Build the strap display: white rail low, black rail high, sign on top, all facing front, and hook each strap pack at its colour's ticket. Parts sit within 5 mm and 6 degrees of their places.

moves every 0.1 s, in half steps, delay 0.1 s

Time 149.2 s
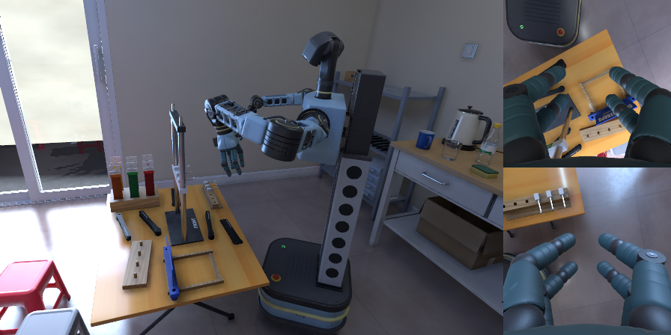C524 R481634658458590491478500598024t519480631i519520631m481520631r481480631e576576673 L497606481530595498493500400046t519531631i519469631m481469631r481531631e535559425

B500501573
B500501566
B500501556
B500501543
B500500529
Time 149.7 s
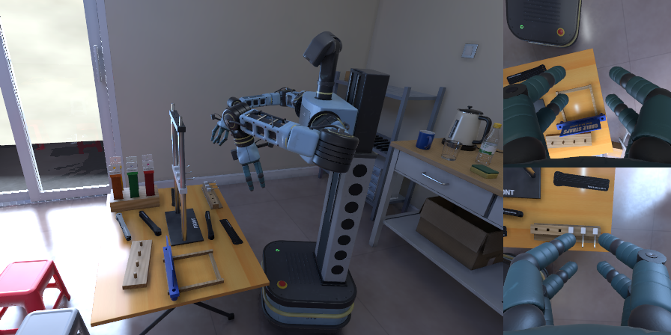C524 R457634629461590481456500590024t519480631i519520631m481520631r481480631e548576667 L513606461530595505517500401046t519531631i519469631m481469631r481531631e562559416

B500500514
hold
hold
hold
hold
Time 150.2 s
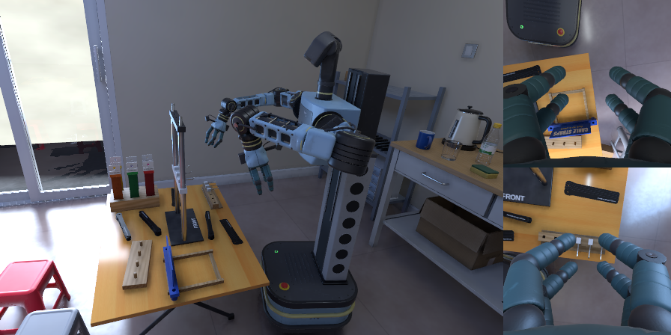C524 R454634624462590480453500588024t519480631i519520631m481520631r481480631e545576666 L516606459530595506520500402046t519531631i519469631m481469631r481531631e565559415

R500522506
R495550512500502500500
R493586520
R488612525498504502500
R488630529498506502500
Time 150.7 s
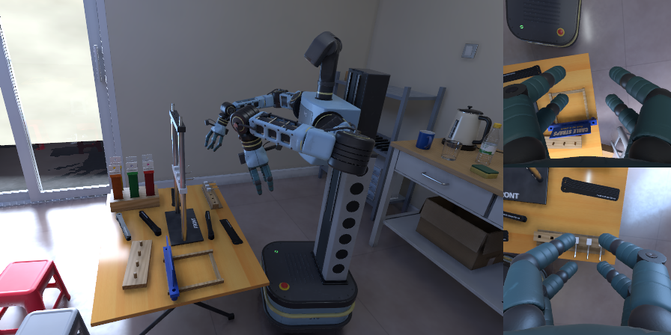C524 R452644627462590480453500589024t519480631i519520631m481520631r481480631e543579665 L516606459530595506520500402046t519531631i519469631m481469631r481531631e565559415

R490638533498508502500
R492642533500508502500
R494644534500508504500
R494644532500510506500
R496640530500512506500
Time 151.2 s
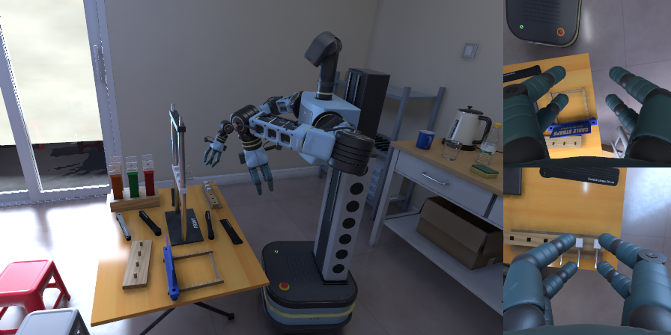C524 R450671633460589480458501591024t519480631i519520631m481520631r481480631e539589661 L516606459530595506520500402046t519531631i519469631m481469631r481531631e565559415

R498626526502514506500
R501604520502512504500
R503570514
hold
hold
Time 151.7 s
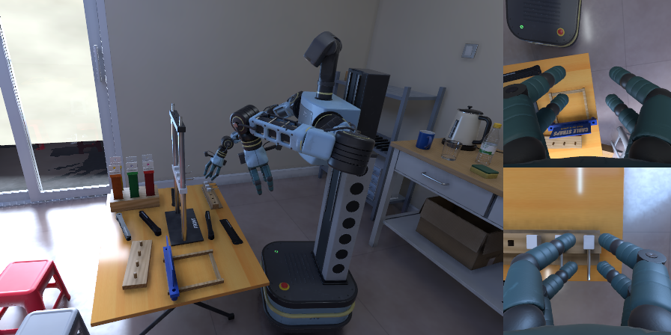C524 R450689636457588483464501593024t519480631i519520631m481520631r481480631e537599656 L516606459530595506520500402046t519531631i519469631m481469631r481531631e565559415

hold
hold
hold
R498512500
R498524500
R498536500500498502500
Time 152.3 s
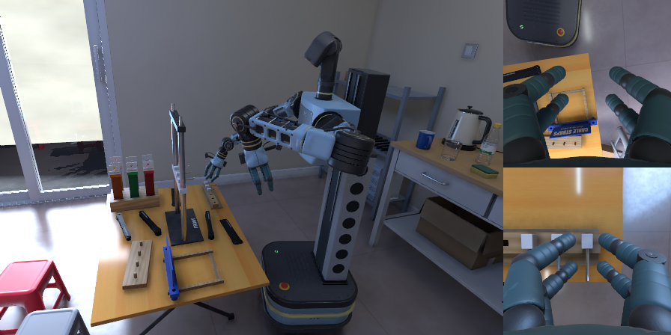C524 R449691637456588483464500593024t519480631i519520631m481520631r481480631e536600655 L516606459530595506520500402046t519531631i519469631m481469631r481531631e565559415

R498542502
R500542502
R500540502
R502530500
hold
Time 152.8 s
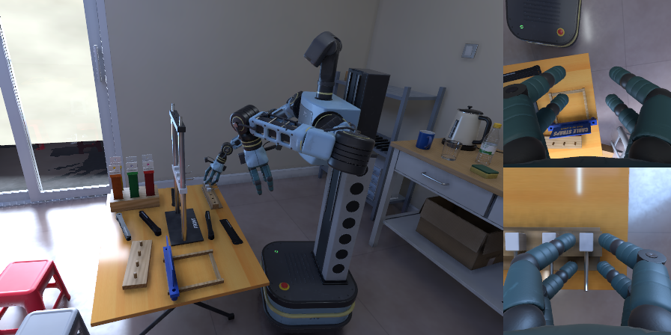C524 R449699637456588482463500593024t519480631i519520631m481520631r481480631e535605651 L516606459530595506520500402046t519531631i519469631m481469631r481531631e565559415

hold
hold
hold
Rt499505500i500495500m500495500r500505500
R500500500
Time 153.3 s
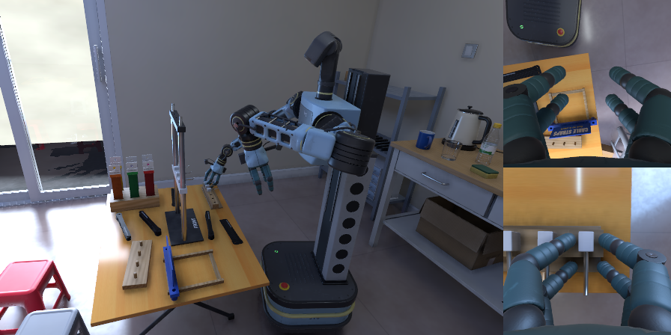C524 R449700637456588483463500593022t519481631i519519631m481519631r481481631e534605651 L517606459530595506520500402046t519531631i519469631m481469631r481531631e565559415

Ri500495500
Rt500505500i500500499m500495500r500505500
Rt500501500i500497499m500499500r500501500
Rt500509496i500484493m500487494r500513494
Rt500516492i500472487m500477488r500523488
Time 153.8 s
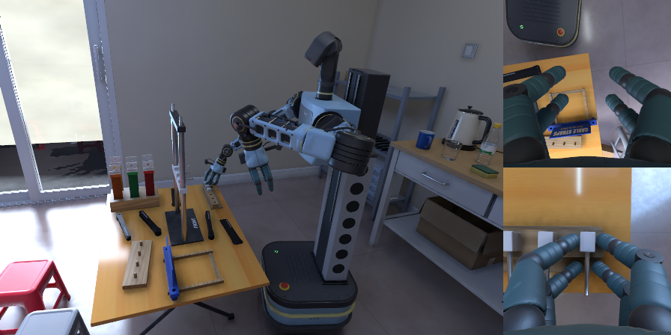C524 R449700637456588483463500593013t519486631i519515631m481512630r481488630e534605651 L516606459530595506520500402046t519531631i519469631m481469631r481531631e565559415

Rt500514493i500477489m500480489r500520489
Rt500515493i500477489m500485492r500515492
R502496500t500510497i500484494m500492497r500508497
R502492500
R502476500
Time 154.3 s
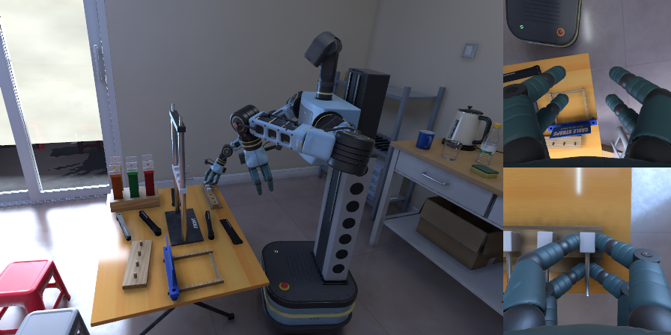C524 R449700637456588483463500593011t519487630i519514630m481506628r481494628e534605651 L516606459530595506520500402046t519531631i519469631m481469631r481531631e565559415

R500458500t500510496m500492496r500508496
R500436498t500509496i500485494m500493497r500507497
R499418492t500508496i500486494m500494497r500506497
R498398478i500485494
R495384462t500510496i500483493m500491496r500509496
